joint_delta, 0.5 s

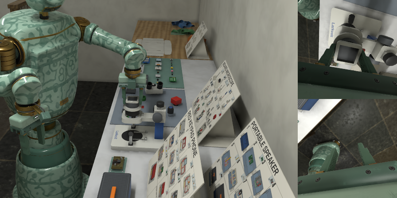R joints 90 80 -71 102 134 -124 66, 437 -464 238, 0 0 -100, 0 -100 0, 53. L joints 83 11 -66 87 125 -140 -123, 507 30 193, 0 1 -100, 91 42 0, 57. Torso joints 285. Base. Camera 1117 -1066 826, -39 81 -44, 89 45 3

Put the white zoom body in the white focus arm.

R500500500501500500500501 L486503503510481506497490
